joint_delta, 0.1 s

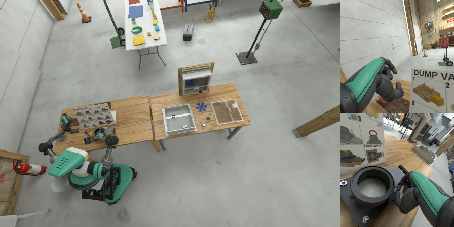R joints 132 18 -106 120 80 -103 150, 449 -32 64, 19 4 -98, 63 -77 9, 0, tips 18 40 105, 19 53 107, 7 44 67, -10 41 59, -22 40 54. L joints 108 63 -70 120 26 -102 99, 593 323 273, 67 18 -72, -38 -75 -54, 13, tips 17 -27 106, 17 -67 108, 7 -44 74, -10 -40 66, -21 -39 60. Torso joints 155. Base. Camera -24 -989 1757, 44 10 -89, 10 -99 -7

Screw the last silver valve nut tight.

R501493494489500511498508t500490503i499510501m499500507r500498506l501498506 L500498500496500502499501t500500501i499500500m500500500r500500500l500500500 T499 B500500500
